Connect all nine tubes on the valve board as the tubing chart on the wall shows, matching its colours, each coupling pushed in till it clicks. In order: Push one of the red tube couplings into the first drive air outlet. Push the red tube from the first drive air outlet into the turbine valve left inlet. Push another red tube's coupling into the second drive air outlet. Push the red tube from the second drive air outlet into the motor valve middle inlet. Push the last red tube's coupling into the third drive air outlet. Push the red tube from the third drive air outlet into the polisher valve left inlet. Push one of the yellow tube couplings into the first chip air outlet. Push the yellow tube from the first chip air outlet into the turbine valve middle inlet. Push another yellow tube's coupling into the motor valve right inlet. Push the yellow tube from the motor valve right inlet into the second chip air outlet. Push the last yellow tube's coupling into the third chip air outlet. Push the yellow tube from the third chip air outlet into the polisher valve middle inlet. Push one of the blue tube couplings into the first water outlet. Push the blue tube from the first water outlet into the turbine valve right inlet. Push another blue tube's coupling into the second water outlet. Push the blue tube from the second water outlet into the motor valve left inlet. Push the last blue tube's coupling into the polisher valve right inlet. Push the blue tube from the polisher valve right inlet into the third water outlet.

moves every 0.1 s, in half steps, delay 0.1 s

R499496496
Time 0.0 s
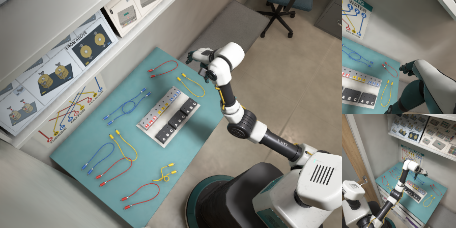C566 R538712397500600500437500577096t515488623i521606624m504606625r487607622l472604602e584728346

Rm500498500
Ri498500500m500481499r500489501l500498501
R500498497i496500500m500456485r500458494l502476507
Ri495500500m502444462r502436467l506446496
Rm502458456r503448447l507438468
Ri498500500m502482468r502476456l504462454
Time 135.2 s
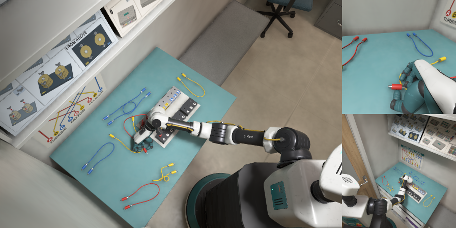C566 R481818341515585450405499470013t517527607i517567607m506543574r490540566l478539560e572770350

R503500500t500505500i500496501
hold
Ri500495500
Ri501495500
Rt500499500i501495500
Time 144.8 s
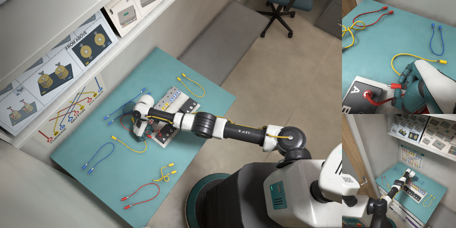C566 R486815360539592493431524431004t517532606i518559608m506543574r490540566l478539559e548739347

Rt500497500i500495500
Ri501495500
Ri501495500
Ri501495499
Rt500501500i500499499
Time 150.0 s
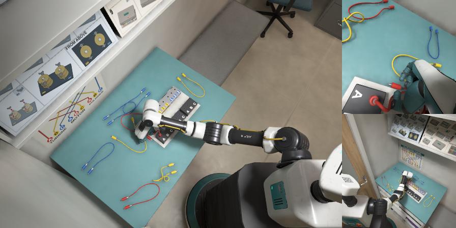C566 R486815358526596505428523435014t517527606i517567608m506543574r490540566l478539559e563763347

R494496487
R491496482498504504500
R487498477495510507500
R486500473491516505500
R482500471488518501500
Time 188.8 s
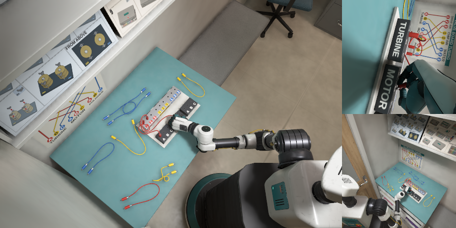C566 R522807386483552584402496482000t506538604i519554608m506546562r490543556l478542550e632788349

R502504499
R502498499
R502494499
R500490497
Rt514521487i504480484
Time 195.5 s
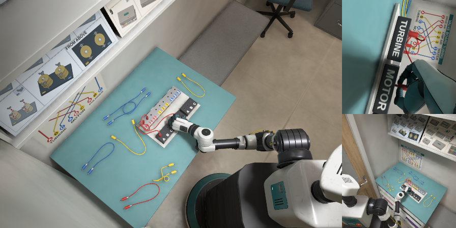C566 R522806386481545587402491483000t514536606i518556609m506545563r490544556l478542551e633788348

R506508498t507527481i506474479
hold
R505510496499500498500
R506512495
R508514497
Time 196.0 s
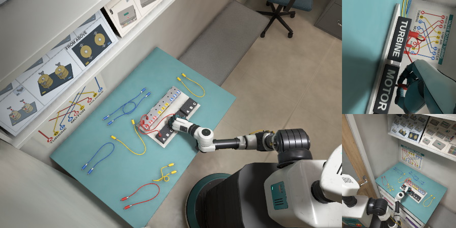C566 R522806386481545587402491483000t513537607i519557609m506545563r490544556l478542551e633788347

R508514501
R507514502
R505514503
R504514502
R504514499
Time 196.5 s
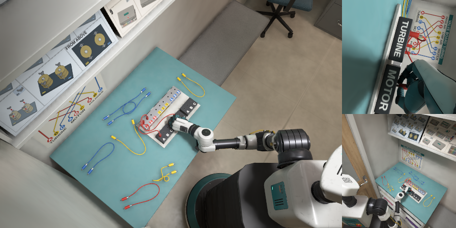C566 R522806386480545587402490483000t512537606i519557609m506545563r490544556l478542551e633788348

hold
R506512498
hold
hold
R503508498t509523484i506475481r500499501
R503504498t507513492i503485490m500499504r500498504l501498502
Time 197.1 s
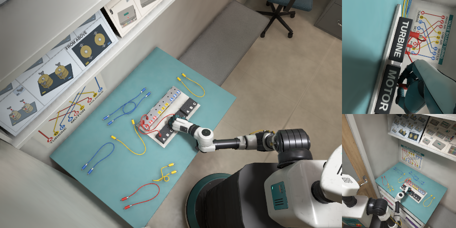C566 R522806386480545587402491483000t512537606i519557609m506545563r490544556l478542551e633788348

R500502497t506500499i500499497m500498508r500498507l501498505
R500500497t505495500i499504498m500500506r500498508l501498508
R500500497t506495500i500505498m500500503r500499506
Rt504496500i500504499m500500502r500499503
R499496498m500500502r500500502
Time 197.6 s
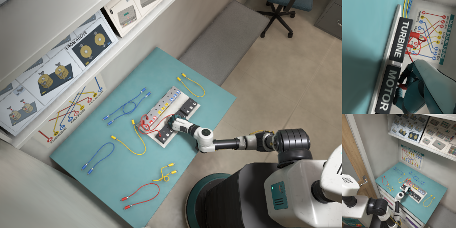C566 R522807386481545587402491483004t516534606i518560608m506544570r490540564l479539558e633788347

R498494501t503498501i500500501m500500502r500500501
R500486503499500498500m500500503
R500480503496500495500
R498474501496500495500t500500501
R497474500496500495500t498501500
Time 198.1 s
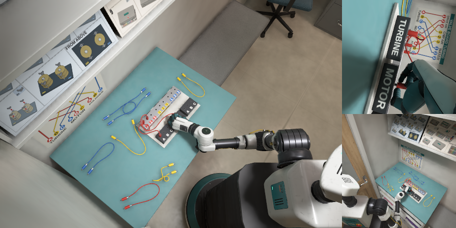C566 R522805387482547586402493483007t520531606i518562608m506544574r490540566l479539559e633788348

hold
hold
hold
Rt499505500i500495500
Rt500505500
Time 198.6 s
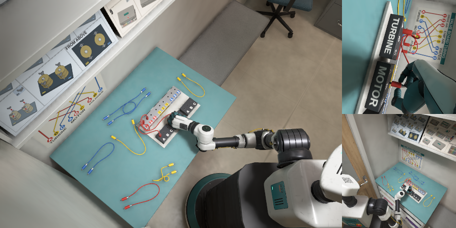C566 R522802387483549586402494483006t518532607i518562608m506544574r490540566l479539559e631787349

Ri500497500
Rt501502498i501495497
Rt502512492i503486491m500500498r500500498l500500498
Rt503521485i505478484m500500497r500500497
Rt503524483i505477483m500500497l501500497
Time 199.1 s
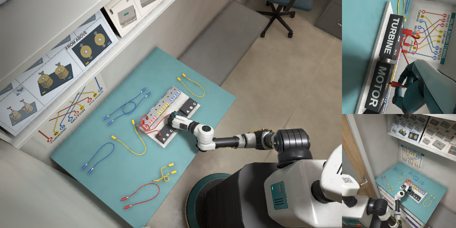C566 R522802387483549586402494484000t518535606i519558607m507544573r490540565l479539558e631787349

Ri505477483m500500497r500500497
Rt503524483m500500497r500500497l501501497
Rt503525482i505476482m500500497
Ri506476482m500500497r500500497l500500498
Rm500500497l500500498
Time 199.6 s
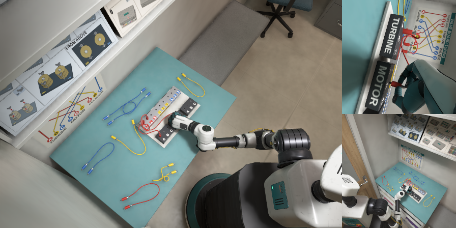C566 R522802387483549586402494483000t518536606i519557608m507544568r490540561l479540555e632787349

R499498498t504526481i506475481m500500497r500501497l500500498
hold
R500500497m500500497r500501498l500501498
R500502497
R502506499i506475480m500501498r499501499
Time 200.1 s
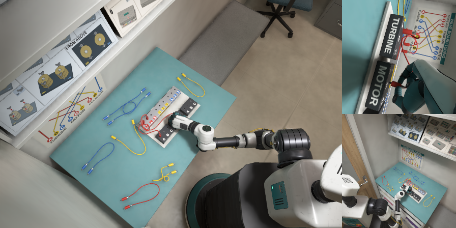C566 R522802387483549586402494483000t518536607i518557609m507544564r490541558l479540552e632787349

R502512499
R503520498r499501499l500501500
R504524499
R504528499
R506530501
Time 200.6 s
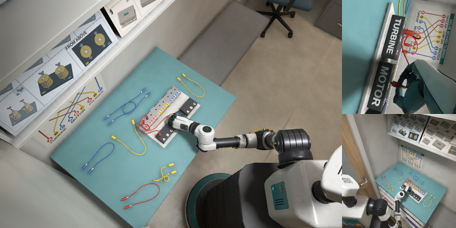C566 R522803387482548586402493483000t516537606i518558609m507545562r490542556l478542551e632787349

R504526499500500497500
hold
R504524502
R502524506
hold
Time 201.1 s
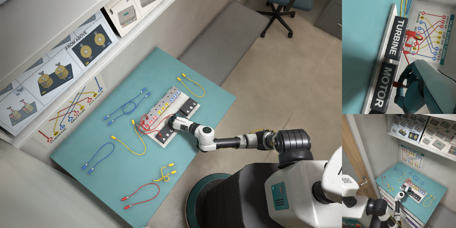C566 R522804387481547586402493482000t515537606i518558609m507545562r490542556l478542551e633787349

hold
hold
hold
R504510505t506522485i505476482m500500501
R504500505t505511494i503488491m500499505r500498502l501499503
R504496505t503496501i500503498m500498508r500498507l501498507
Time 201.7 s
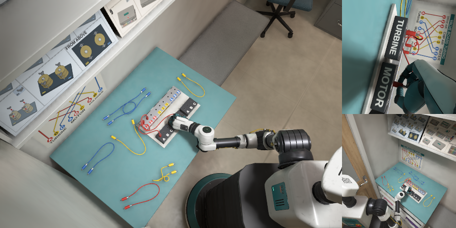C566 R522804387481548586402493482000t515537606i519558609m507545563r490542556l478542551e633787349

R504496499t502490501i499509499m500500506r500498509l500498505
R508490478t501488502i497509499m500500506r500500507
R514480453i498508500m500500505r500501505l500500502
R535472432t500497500i498502500
R552464421500498500500i499499500r500500501
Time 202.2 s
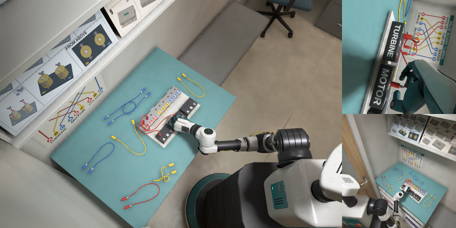C566 R525802382482549586402494483015t518526607i518569607m507543573r490540566l478539558e634788345

R542446424502488503500r500500499l501500501
R514428433503474508500i500499500
R474416447508458514500
R444410458509446518500
R422408465512442519500
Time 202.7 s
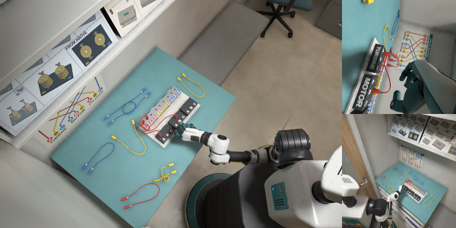C566 R527786365462544581408489463014t518526606i517567608m507543574r490541566l479539559e642790329

R408410468512442516500
R396420475512444509500
R390430483514446502500
R385444493517448492500
R388456504516448485500
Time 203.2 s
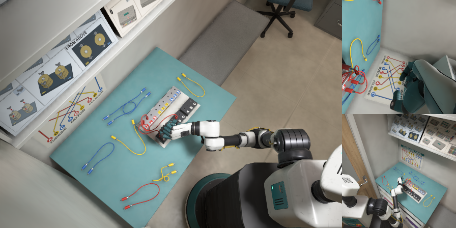C566 R502767358425532558436489424014t518526606i517567608m507543574r490541566l479539559e626787351

R399470514513450477500
R415486524509452473500
R429502530508452471500
R445522540502452473500
R459538548499452476500
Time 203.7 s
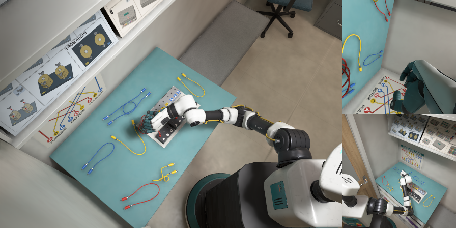C566 R480764362414544528472507404014t518526606i517567608m507543574r490541566l479539559e601771373

R474558554492454481500
R489574554487458487500
R504576548485466494500
R513564536486474501500
R513540520490484503500
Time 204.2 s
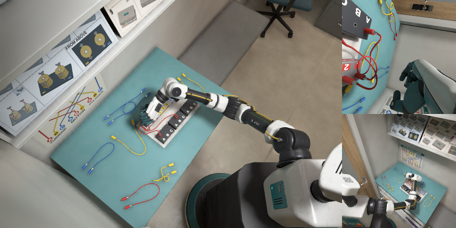C566 R476781373416554494507500400014t518526606i517567608m507543574r490541566l479539559e589760378

R508516507
hold
hold
hold
hold
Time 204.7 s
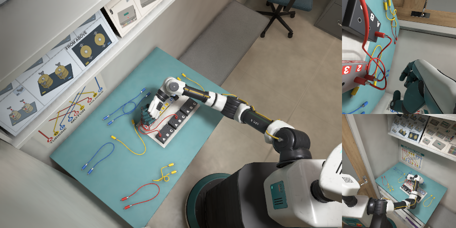C566 R477785375416553488512496401014t518526606i517567608m507543574r490541566l479539559e587759378

hold
R504496499
R506494498
hold
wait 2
R502514499
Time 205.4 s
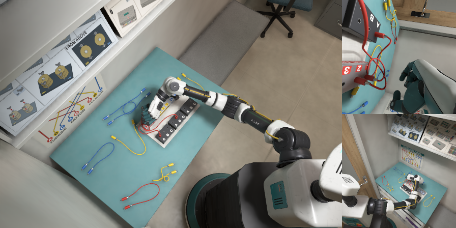C566 R477785375416553488512497401014t518526606i517567608m507543574r490541566l479539559e588759379

R500532497t500504499i501496499m500500499r500500499
R500544497t500502500i500498500m499500500r500499500
R499542498t500506498i501495498m500500499r500500499
R498538497t500499500i500500501m500500501r500500501
R498534497t501503499i501496499m500500499r500500499l500500499
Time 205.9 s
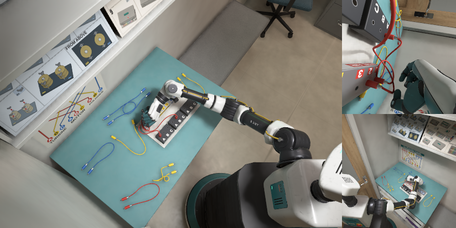C566 R477793375416553488512496401009t517529606i518564607m506543574r490540566l479539559e586761376

R500526497t501498501i500502501m500500501r500500501l500500501
R503522498i499502501
Rt501497501
Rt502498501
R504502499t502499501r500500499
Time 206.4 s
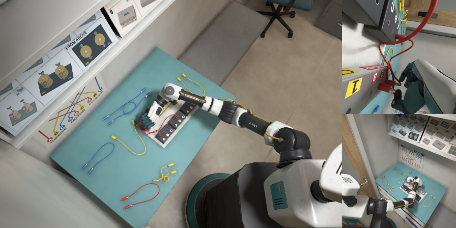C566 R476799375416553488512497401010t516529606i517565608m506543575r490540567l479539560e584762373

hold
Rt503500501
Rt502505500i501495500
R504500499
R504502499t501505499i501494499
Ri501494499
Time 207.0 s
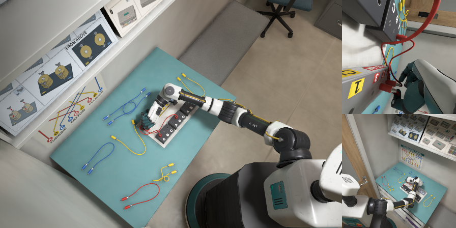C566 R476800375416553488512497401007t517531607i518563609m506543575r490540566l479539560e584762373

R504500499i501494499
Rt501502500i501495500
Rt501503500i500495500
Ri500494500
Rt501504500i500494499
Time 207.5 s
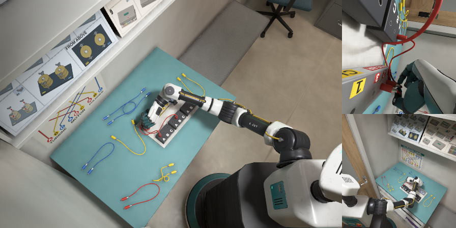C566 R476800375416553488512497401002t516534607i519558609m506543575r490540566l479539560e584762373

Ri501493498
Rt501502500i501493497
Rt502499499i501495497
Rt502507496i502491494m500500499r500500499l500500499
Rt503518490i504483487m500500497r500500497l500500497
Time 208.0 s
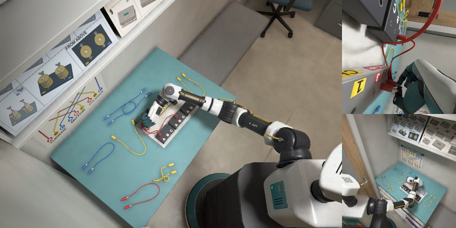C566 R476800375416553488512497401000t516535607i519554610m507543575r490540566l479539560e584762373

Rt505526483i506477479
Ri506477479m500500497r500500497l501500497
R506500498t504521486m500500497r500500497l501501498
R506504498i506477480m500500497l501501498
R506508501m500500497r500500497l500501498
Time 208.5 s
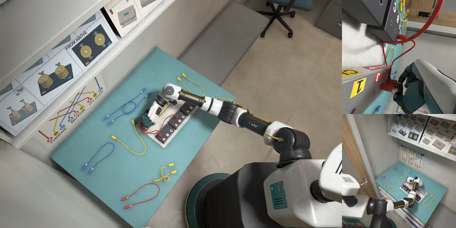C566 R476800375416553488512496401000t518541604i519552608m507543570r490540562l479540556e584762373

R506512501t504521486m500500497l500500498
R505514503i506476479m500500497r500501497l500500498
R505518503m500500497r500501497l500501498
R505520503m500500497l500501498
R508520504m500501498r500501498l500501498
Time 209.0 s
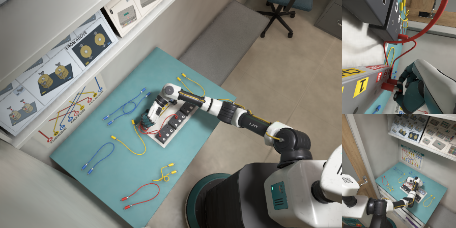C566 R475800375415552488512496401000t518541604i519552608m507543566r490541558l478541553e582762373

R508520504m500501498
R510522503m500501499r500501499
Rm500501499r499502499
R506522501
hold
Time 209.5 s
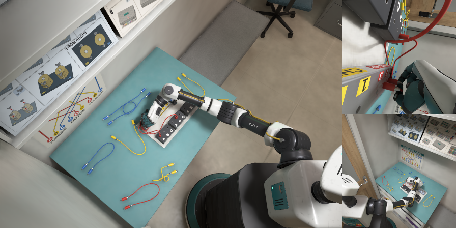C566 R475801376415552488512496401000t518541604i519552608m507544563r490542556l478542551e582761373

hold
R508520501
hold
hold
R510508497
R511498494t502513492i504484486m500500502r500499502l500499501
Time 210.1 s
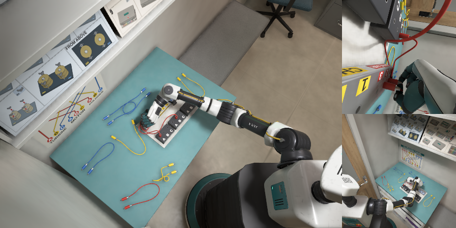C566 R475801376416552488512496401000t518541604i519552608m507545563r489543556l478542551e581761372

R511496494t501499500i501501496m500499504r500498506l501499503
R509496495t500489501i499514499m499499509r500499506l501497506
R509494495t500485503i498516499m499499506r500498508l501498507
R508490497t500485503i498515501m500500506
R504484499t501489502i499505500m500500504
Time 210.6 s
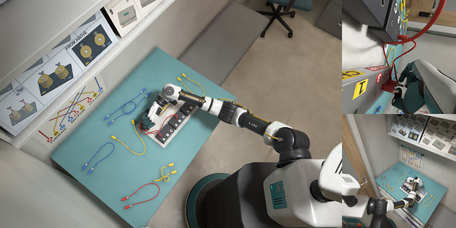C566 R476800375416553488512497401010t517530606i518565607m506544571r490541564l479539558e584762373

R504478499t501493501l500500501
R504466499i500498500
R507454499t500499500
R507446499t500502500
R508444497t500504499
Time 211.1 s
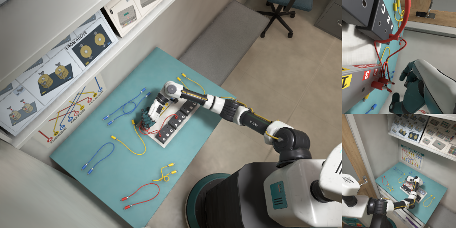C566 R477793375416553488512497401019t518522607i517568608m506544574r490540566l478539559e586761376

R505444496t500505499
R502448496
R500464497
hold
hold
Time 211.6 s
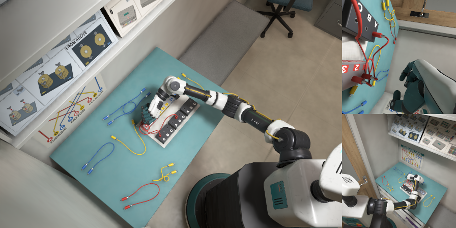C566 R477783375416553488512497401014t518527606i517567608m506544574r490540566l478539559e588758379

R503496498
hold
hold
R492474516491512489500
R483452536484528480500
R476436550478540472500
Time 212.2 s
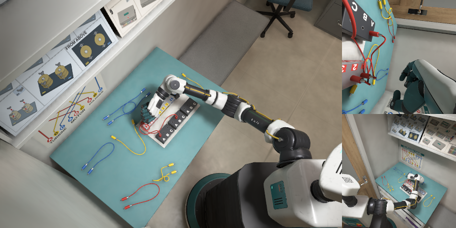C566 R476780377418556490507492401014t518527606i517567608m506544574r490540566l478539559e587758380

R478438553474546467500
R484448551472548464500
R489464547472548464500
R494482541473550465500
R497494535473550465500
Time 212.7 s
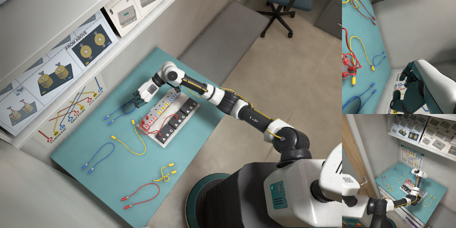C566 R472770391437578504464475410014t518527606i517567608m506544574r490540566l478539559e581751380

R502500532473550465500
R506504531473550465500
R508510529474552467500
R510514525475552469500
R510514523477550470500
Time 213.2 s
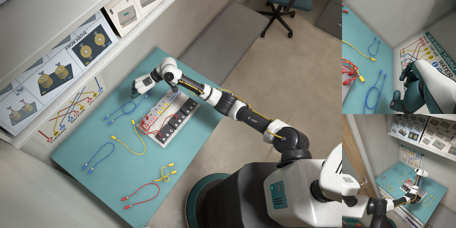C566 R473773400465594505423474442014t518527606i517567608m506544574r490540566l478539559e577750378

R510512523479546473500
R509510518483540478500
R510508513486532483500
R507502505493520491500
hold
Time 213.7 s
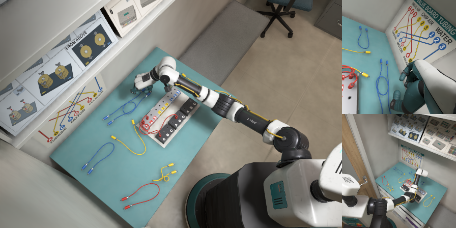C566 R476777404485599497404485476014t518527606i517567608m506544574r490540566l478539559e574750376

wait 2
R503496498
E498500
E481501
E454503
E428506
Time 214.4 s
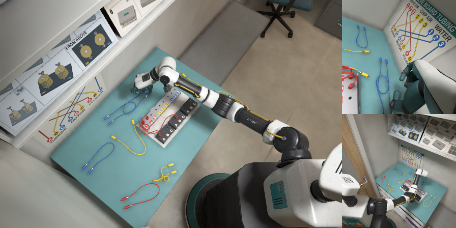C566 R476777404485599497404485477014t518527606i517567608m506544574r490540566l478539559e574751376

E419507
E433505
hold
hold
hold
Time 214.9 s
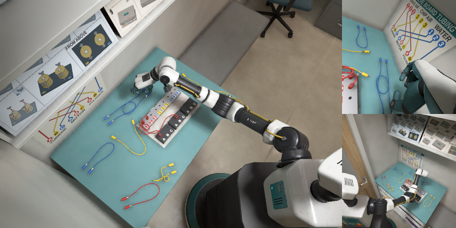C566 R476777405485599498404485477014t518527606i517567608m506544574r490540566l478539559e574751376

hold
hold
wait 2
B502501502
B509503509
B519507519
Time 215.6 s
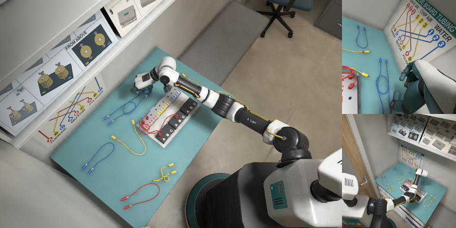C566 R476777404485599497404485477014t518527606i517567608m506544574r490540566l478539559e574751376

B528511527
B535515534
B538516538
B538516538
B535514535
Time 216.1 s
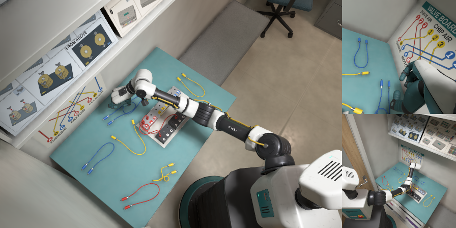C566 R447777380486599496407485467014t518527606i517567608m506544574r490540566l478539559e548751362

B529512529
B520508521
B510504510
hold
hold
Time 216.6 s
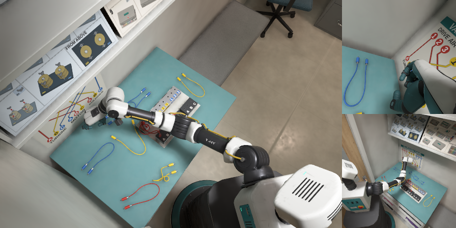C566 R424777357487599495410486458014t518527606i517567608m506544574r490540566l478539559e527751350

hold
hold
hold
hold
hold
